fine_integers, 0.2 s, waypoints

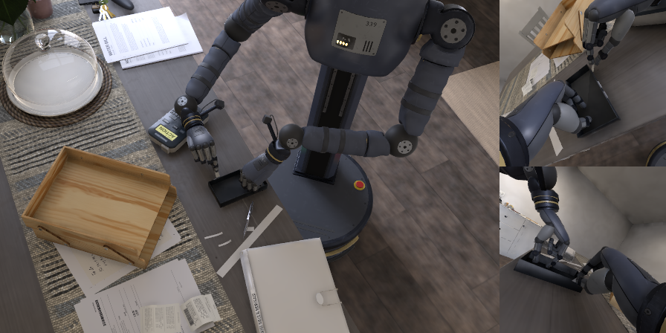R 377 -307 48, 54 50 -68, 60 35 72, 0, tips 15 42 124, 16 53 125, 6 45 65, -10 42 58, -22 41 53. L 381 -190 19, 0 -1 -100, -70 72 0, 9, tips 14 -29 125, 15 -64 126, 7 -43 74, -10 -40 66, -21 -39 59. Camera 1285 -43 1433, -56 -10 -82, -26 96 7
37725,-30733,4799,12457,23525,10991,0,1524,4198,12393,1643,5327,12497,640,4485,6539,-1003,4231,5785,-2197,4123,5250,38106,-19033,1908,11768,-29067,98,909,1440,-2944,12488,1503,-6376,12574,656,-4330,7417,-966,-4048,6577,-2105,-3887,5930

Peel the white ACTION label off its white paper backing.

37715,-30885,4887,12465,23523,11004,0,1661,4744,12212,1707,4747,12294,638,4483,6548,-1008,4237,5785,-2168,4119,5257,38135,-18762,1078,11815,-29064,-38,1705,1430,-2419,12599,1423,-6910,12672,651,-4333,7356,-969,-4049,6590,-2118,-3889,5952
